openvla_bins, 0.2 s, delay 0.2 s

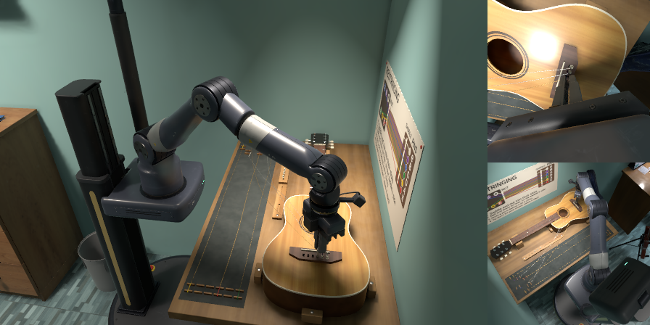R 194 211 934, 5 84 54, 41 48 -78, 6. Base. Camera 816, -4 -84 -54

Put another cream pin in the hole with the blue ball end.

128 128 128 128 128 128 0 128 128 128
